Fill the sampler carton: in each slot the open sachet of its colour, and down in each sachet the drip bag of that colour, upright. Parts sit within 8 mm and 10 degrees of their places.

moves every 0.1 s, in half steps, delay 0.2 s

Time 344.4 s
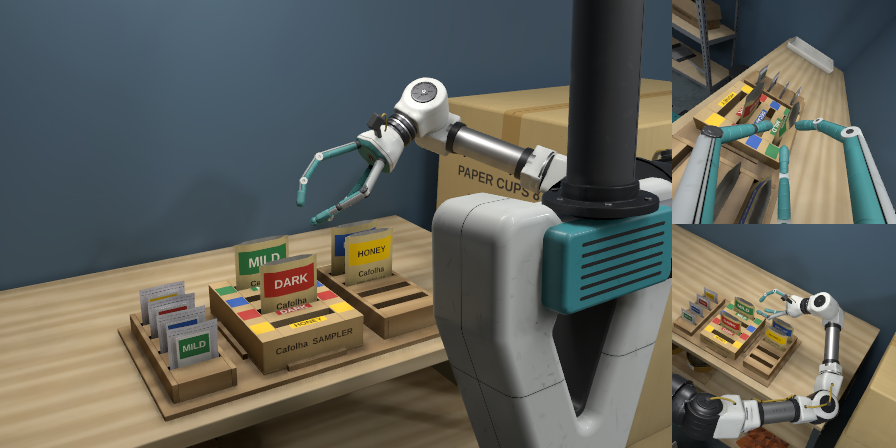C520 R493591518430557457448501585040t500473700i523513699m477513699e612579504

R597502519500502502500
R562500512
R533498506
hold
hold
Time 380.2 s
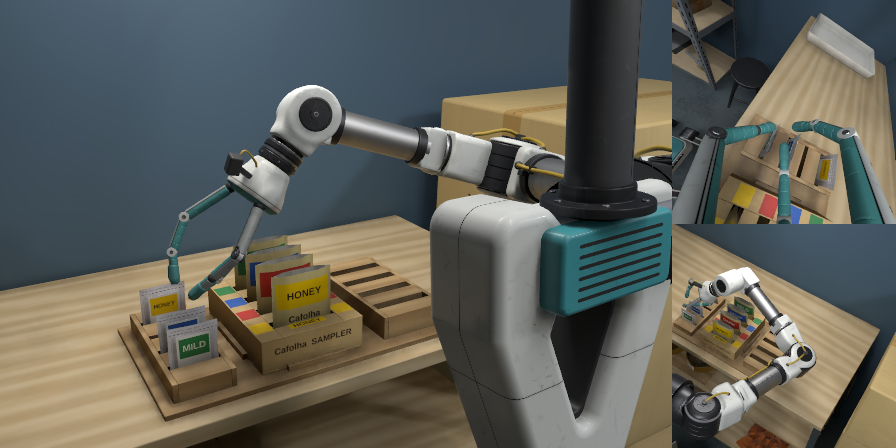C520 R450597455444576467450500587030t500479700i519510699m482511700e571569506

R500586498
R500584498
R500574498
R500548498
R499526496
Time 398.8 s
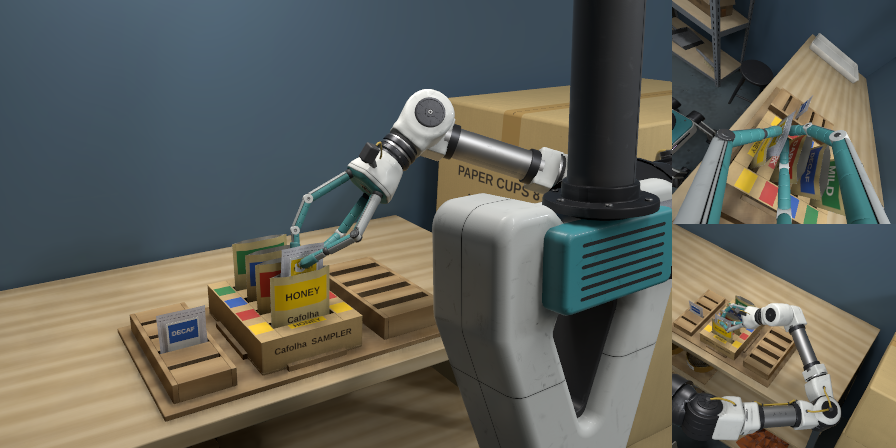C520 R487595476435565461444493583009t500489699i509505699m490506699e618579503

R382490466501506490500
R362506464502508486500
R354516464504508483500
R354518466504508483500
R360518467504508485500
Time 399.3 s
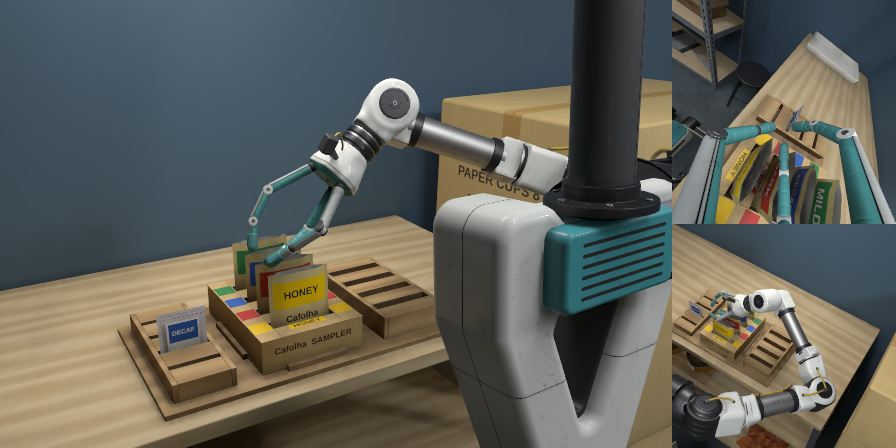C520 R471593472437568462445496584029t500479700i518510700m481511699e599575507

R385516473502508488500
R416512479
R452506486501504496500
R477502493
hold
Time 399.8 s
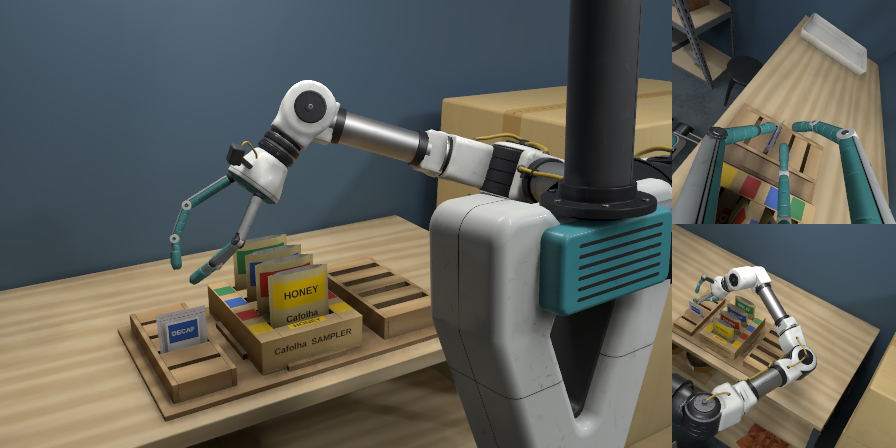C520 R446597467443575466449500586029t500479700i518510700m481511699e571571506

hold
hold
R499498496
R499510496e504502501
R499532496
R499556496
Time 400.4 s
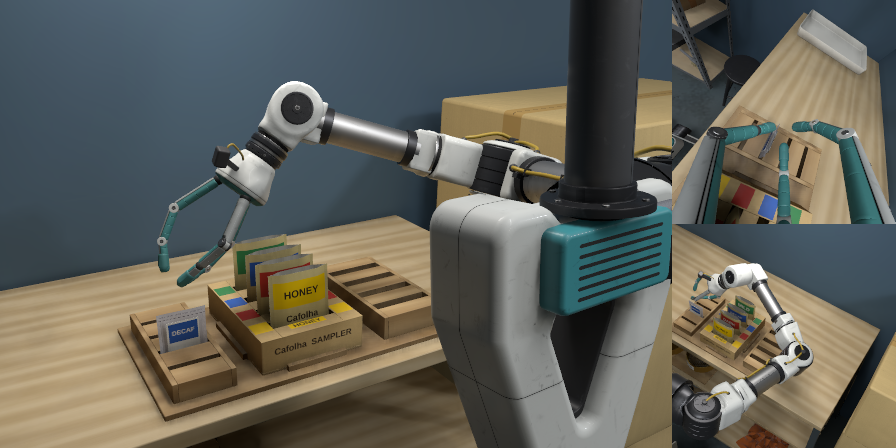C520 R443597466443575467450500587029t500479700i518510700m481511699e568570505

R500578498
R500586498
R500580498
R499562496
R499538496
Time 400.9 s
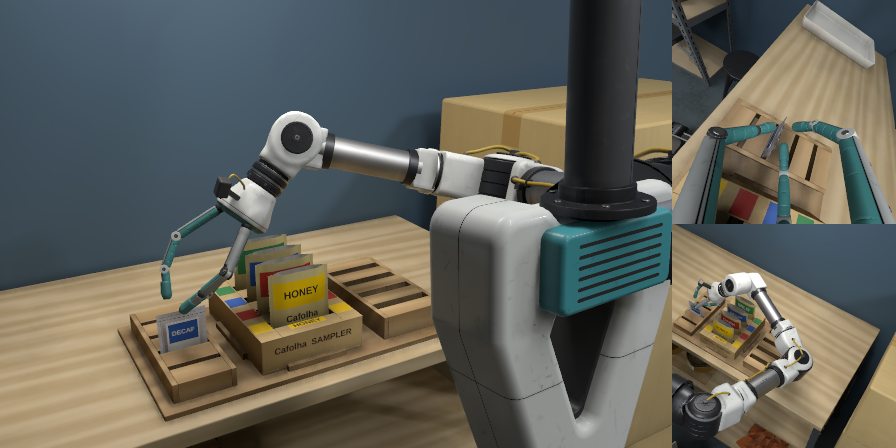C520 R443610466443575467450500587029t500479700i518510700m481511699e569575505

hold
hold
hold
hold
Rt500504500i497498500m502499500
Rt500506500i495497500m507496500
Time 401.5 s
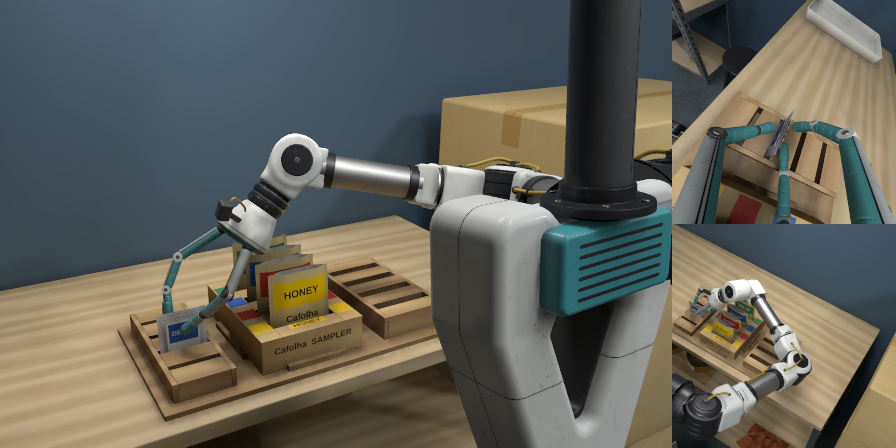C520 R443616466443575467450500587029t500479700i518510700m481511699e570580504

Rt500506500i495497500m509495500
Rt500506500i495497500m504498500
Rt500501500i499499500
Rt500503499i496498499m502499499
R500494498t500503499m504498499
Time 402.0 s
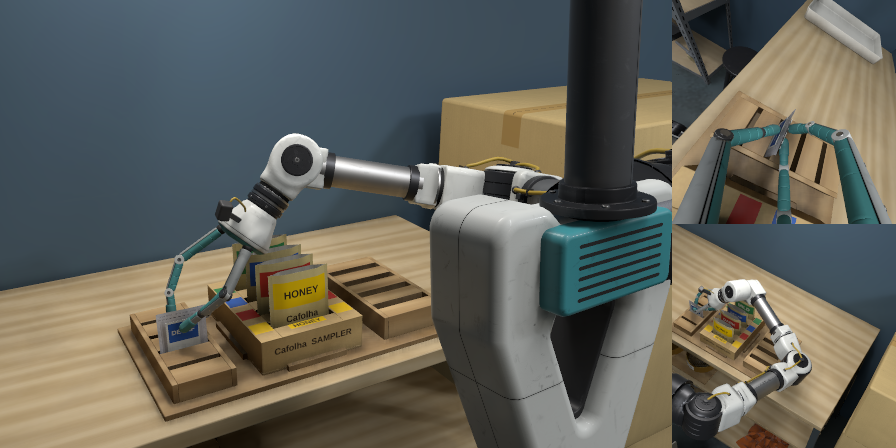C520 R443616466443575467450500587013t500487700i512507700m489507699e570580504

R500480498
R500460498
R500432498m501499500
R499408496i499499500
R499386496t500501500
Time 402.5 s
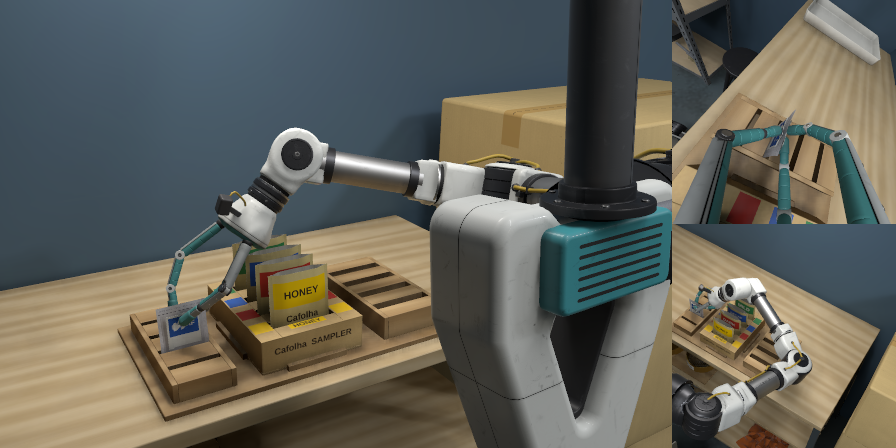C520 R443613466443575467450500587007t500490699i509505699m492505699e570579504

R502374498
R507368507i499499500m501499500
R517370520t500502500
R532384542503498494500
R549404562508498487500i499499500m501499500
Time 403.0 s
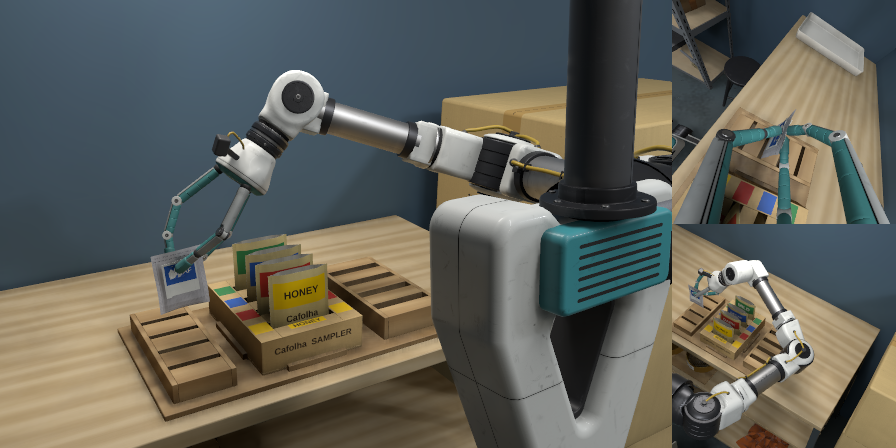C520 R444591467443575467450500587006t500490699i508505699m492505699e567568506

R564434582511496480500
R573460593513496478500
R578482600513496478500
R579492602511496478500
R574496595511498480500e535468505
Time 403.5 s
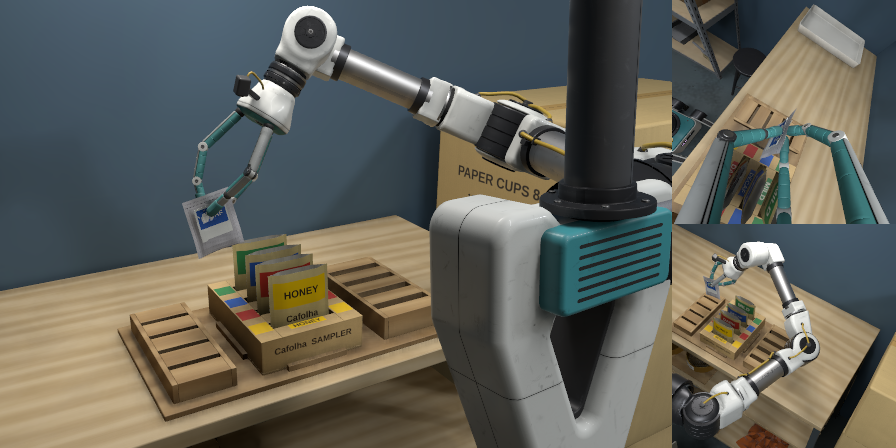C520 R455576481451582470448500586004t500491699i507504699m493504699e570555507

R566498584509498481500
R554498567508498485500
R539498549507498489500
R522498529
R510498513503500495500
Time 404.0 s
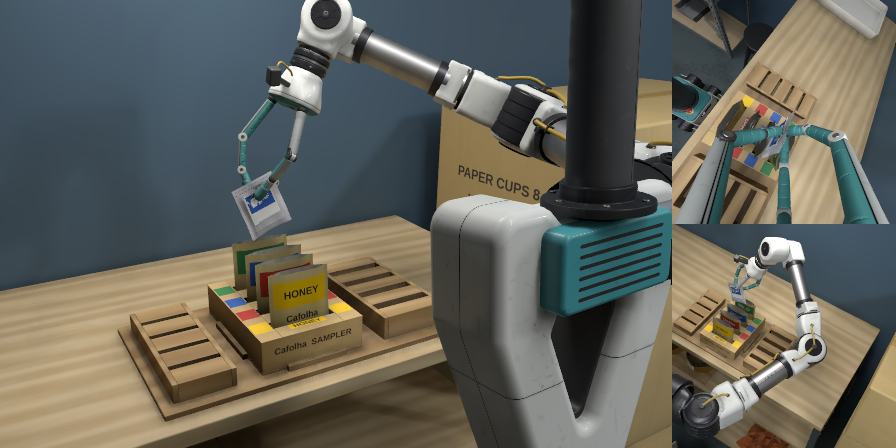C520 R469576500462589475447502585004t500491699i507504699m493504699e577549508

hold
hold
hold
hold
hold
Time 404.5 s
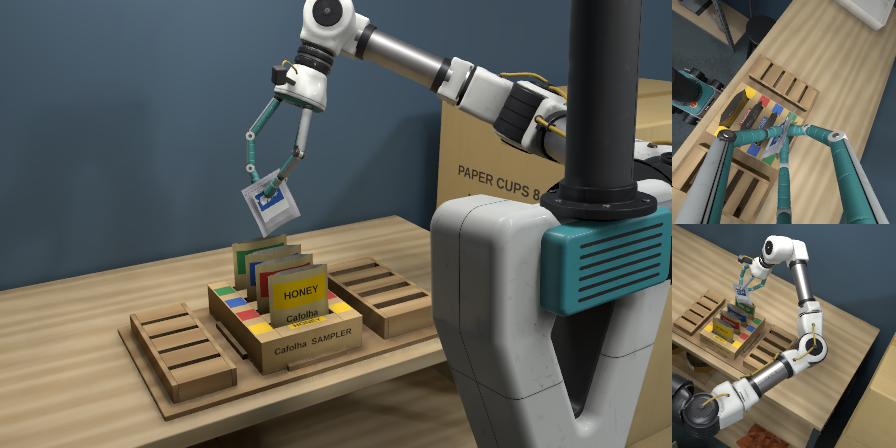C520 R472576503465590476447501585004t500491699i507504699m493504699e577548508

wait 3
R508504483495492511500
R514510472491484519500
R516518472489484520500
R511522478492488515500
R502528486
R494534489
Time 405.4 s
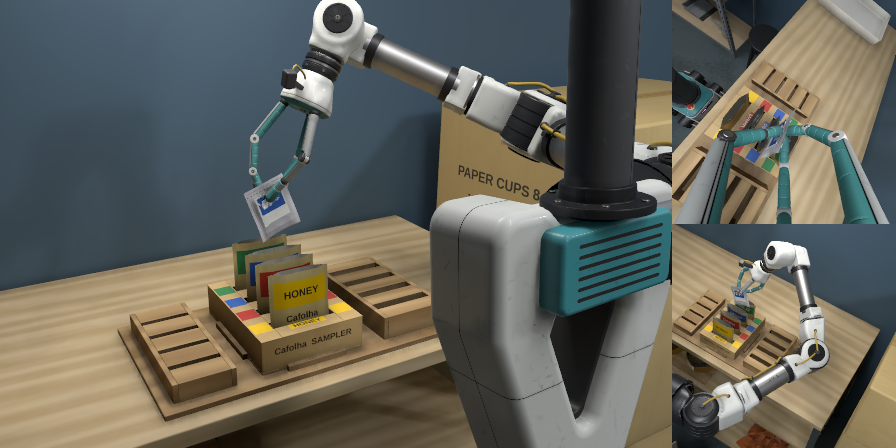C520 R473578500460587471442500581004t500491699i507504699m493504699e582553509

R488532489
R482524486
R477514483
R475506481498500502500
hold
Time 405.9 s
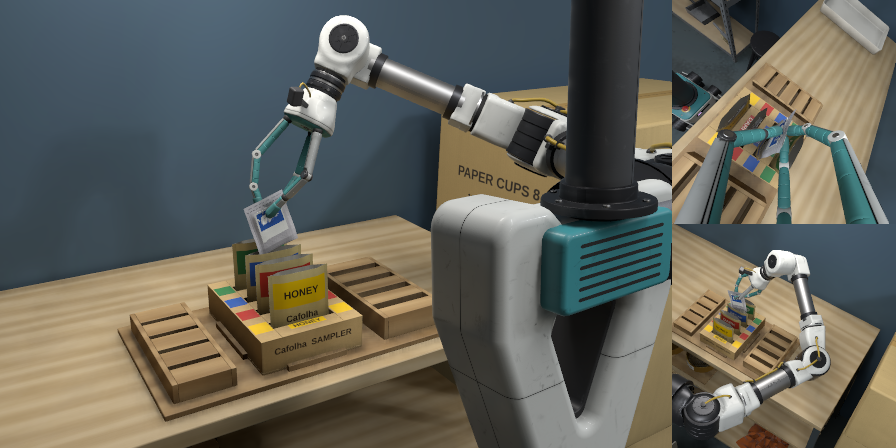C520 R472584497458585468440500580004t500491699i507504699m493504699e583558509

hold
hold
hold
R501498496500506502500
R503500495499510504500
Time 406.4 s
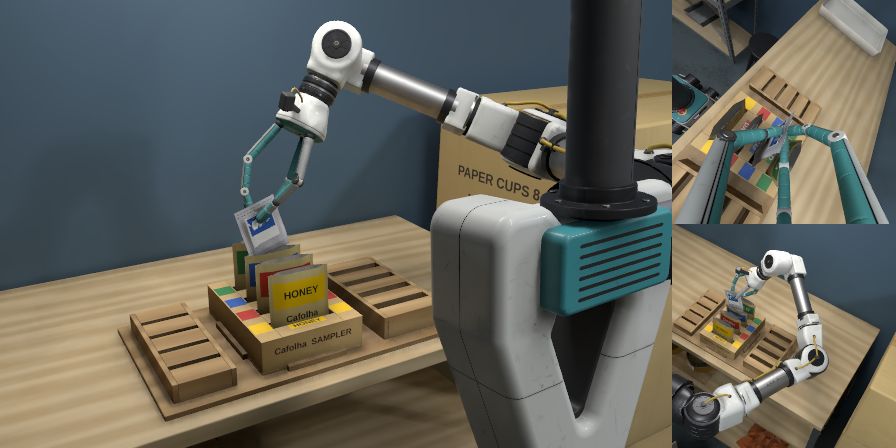C520 R469584495457584468440500580004t500491699i507504699m493504699e581559509

R510502499495510511500
R515506504490506516500
R519510509487502522500
R522516511485500526500
R523524509487500524500
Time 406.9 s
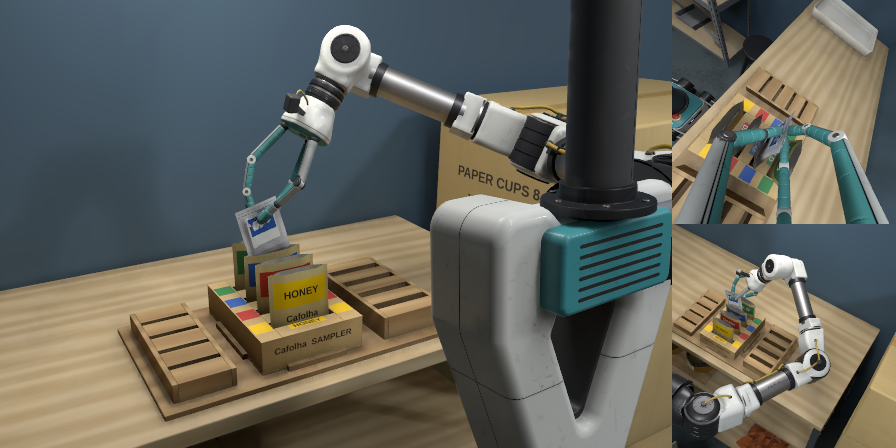C520 R470585496452581468443499582004t500491699i507504699m493504699e586561509

R521528509489500522500
R515522504
hold
hold
hold
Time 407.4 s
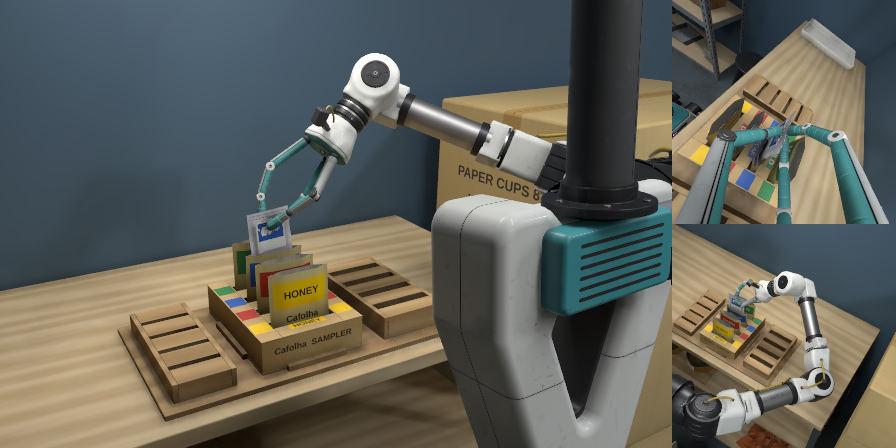C520 R473589498440570462444497583004t500491699i507504699m493504699e597572508

hold
R502514498500500502500
R502530498499500504500
R504536499
R504532499499500504500
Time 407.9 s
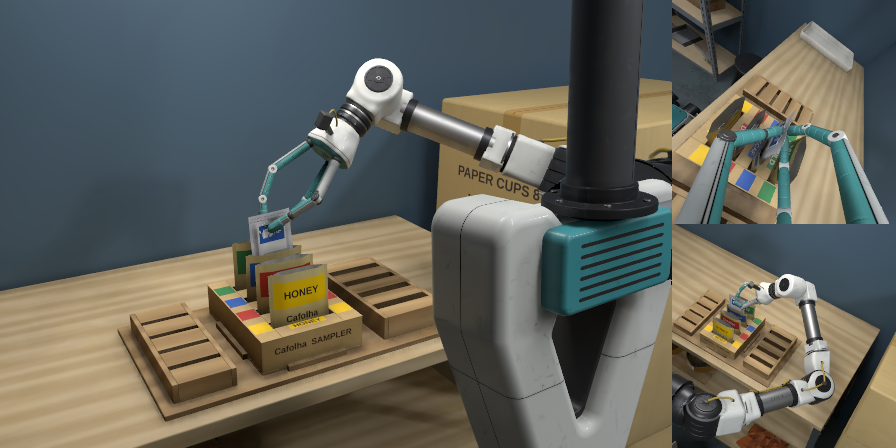C520 R474590498439569461444497583004t500491699i507504699m493504699e598573508

R504520497499500504500
hold
R500502498
hold
hold
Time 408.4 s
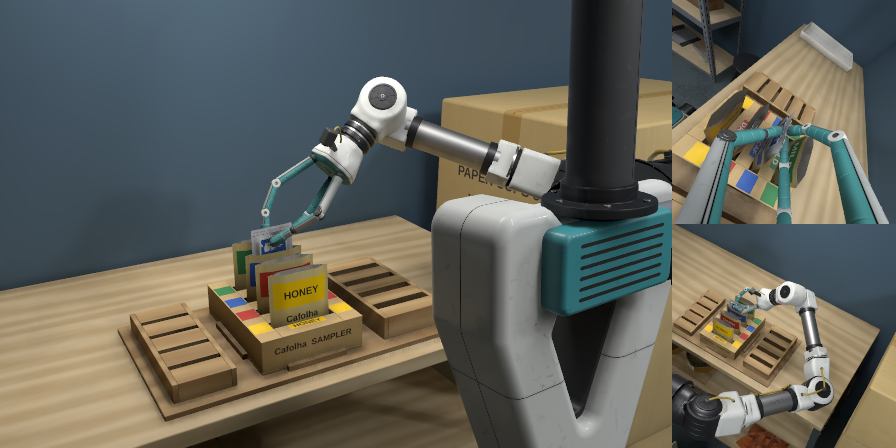C520 R474595498437567460444497583004t500491699i507504699m493504699e601578506

hold
R499496496t500499500i502501500m498501500
R502492498t500490501i509505501m491505501
R513478504t500481500i517510500m483509500
R526460513t500481500i517510500m483510500
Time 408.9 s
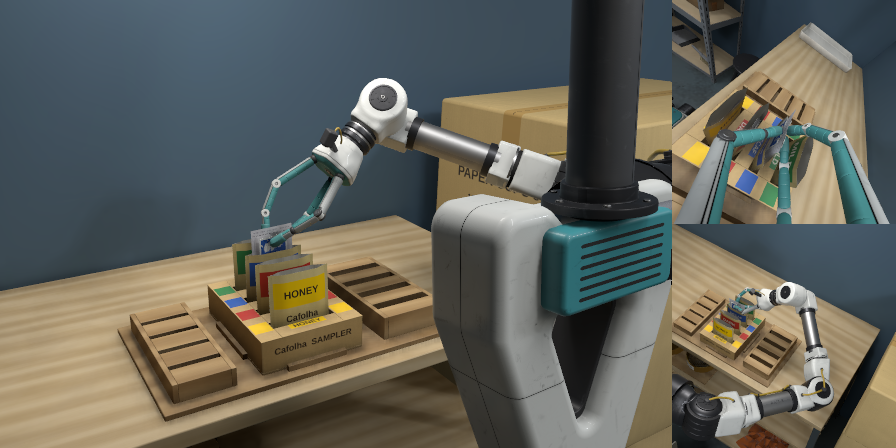C520 R474595498437567460444496583007t500490700i509505699m492505699e601578506

R539436521e525466503
R546416526
R548402528
R546398528
R537410521
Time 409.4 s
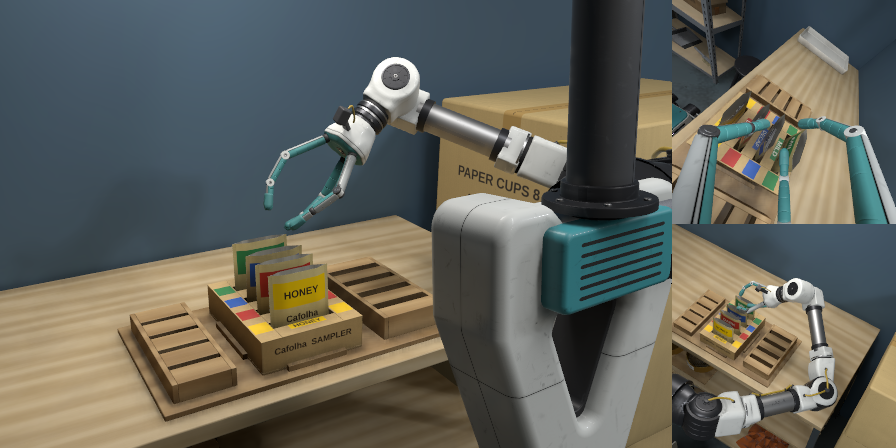C520 R480585502437567460444496583050t500469700i527516700m473516699e604574507

R528430514
R517456508
hold
hold
hold
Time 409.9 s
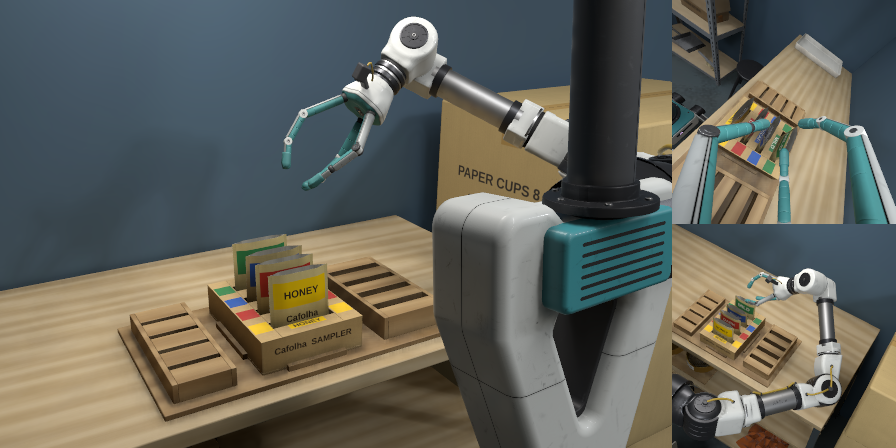C520 R487571506437567460444496583050t500469700i527516700m473516699e605566508

hold
hold
hold
hold
hold
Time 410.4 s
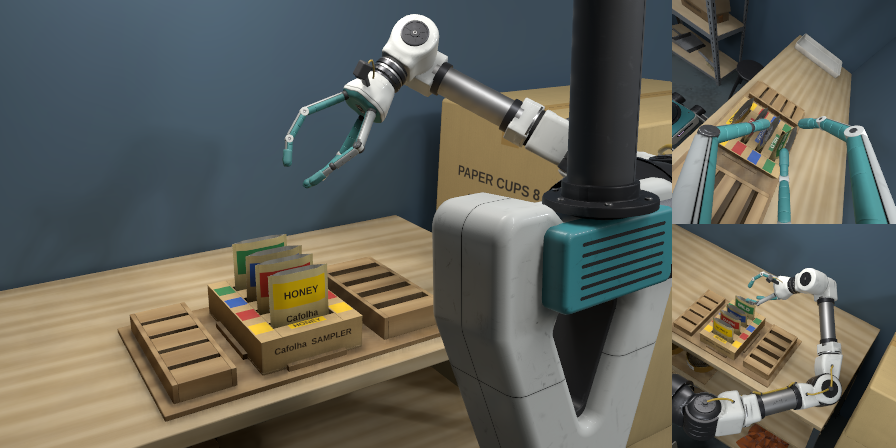C520 R487571506437567460444496583050t500469700i527516700m473516699e605566508

hold
hold
hold
hold
hold
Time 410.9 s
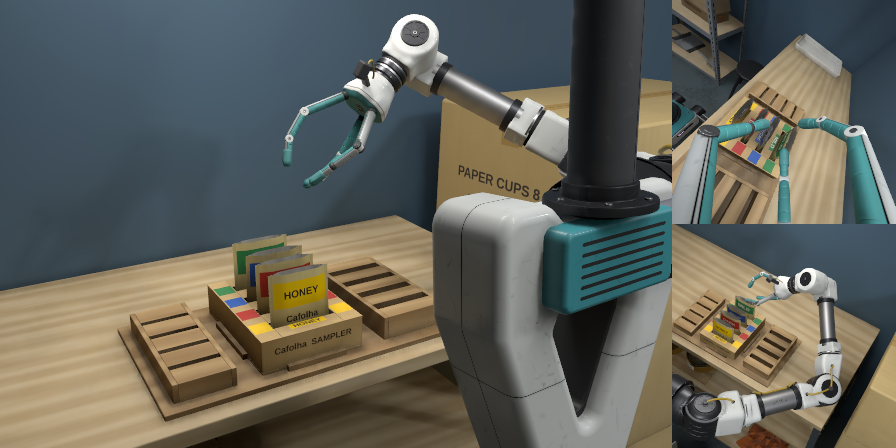C520 R487571506437567460444496583050t500469700i527516700m473516699e605566508

done
